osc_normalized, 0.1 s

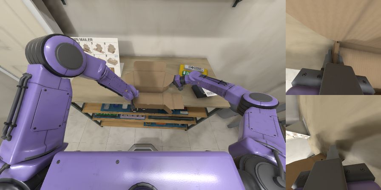R 624 -193 877, 27 74 -61, -12 -60 -79, 0. L 524 72 872, 51 -2 -86, -4 -100 0, 14. Base. Head 0 57. Camera 115 -1 1495, 54 0 -84, 0 -100 0

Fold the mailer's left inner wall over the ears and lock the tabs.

[-0.103, -0.016, 0.002, -0.006, -0.009, 0.035, 0.99, -0.002, -0.001, 0.002, 0.000, 0.005, 0.002, 0.88, 0.000, 0.000, 0.000, 0.000, 0.000]
